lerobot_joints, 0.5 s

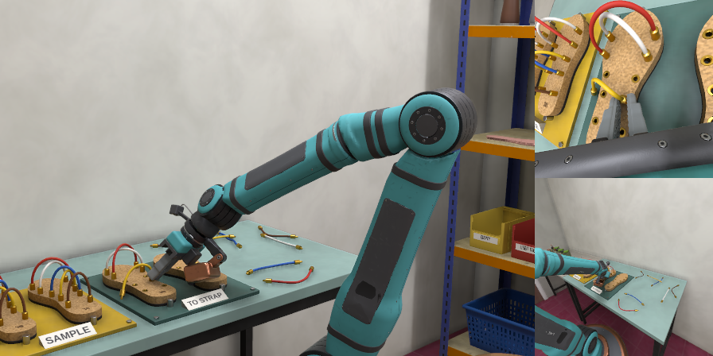R joints -20 -24 144 46 29 141, 436 215 52, 44 53 -73, 48 -82 -30, 11. Camera -980 1003 627, 77 -61 -21, -62 -79 1
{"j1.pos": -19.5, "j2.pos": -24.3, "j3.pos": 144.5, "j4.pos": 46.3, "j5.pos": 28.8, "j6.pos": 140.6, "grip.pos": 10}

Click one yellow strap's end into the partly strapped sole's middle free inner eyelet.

{"j1.pos": -19.9, "j2.pos": -24.1, "j3.pos": 143.9, "j4.pos": 42.8, "j5.pos": 29.8, "j6.pos": 144.1, "grip.pos": 0}
